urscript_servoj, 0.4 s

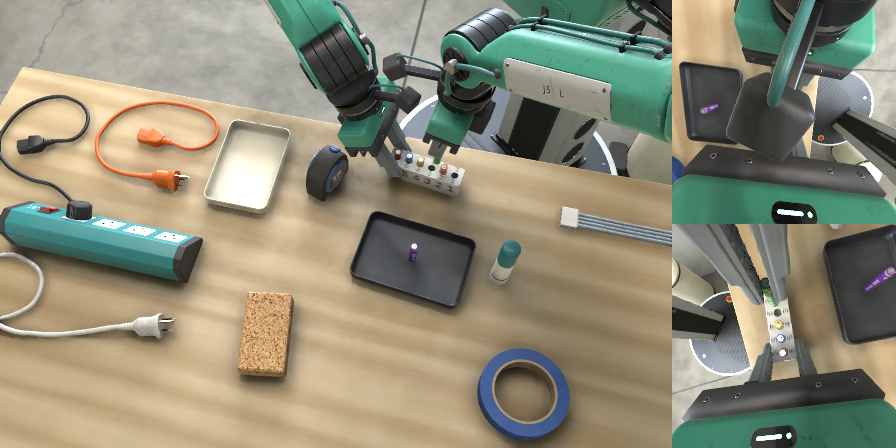R joints 106 14 -117 109 -60 41 134, 420 88 28, -25 40 -88, 84 54 0, 31. L joints -50 141 53 138 100 -55 30, 389 137 97, 7 -12 -99, -85 -53 0, 9. Torso joints 519. Camera 799 506 887, -25 -40 -89, -82 58 -3
servoj([1.8461, 0.2378, -2.0437, 1.9103, -1.0490, 0.7192, 2.3396]) # right
rq_move(184) # right
servoj([-0.8799, 2.4670, 0.9182, 2.4074, 1.7465, -0.9590, 0.5230]) # left
rq_move(234) # left
set_torso([0.519])

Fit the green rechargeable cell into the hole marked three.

servoj([1.8468, 0.2377, -2.0445, 1.9106, -1.0496, 0.7194, 2.3406]) # right
rq_move(255) # right
servoj([-0.8929, 2.4825, 0.9201, 2.3988, 1.7334, -0.9489, 0.5360]) # left
rq_move(255) # left
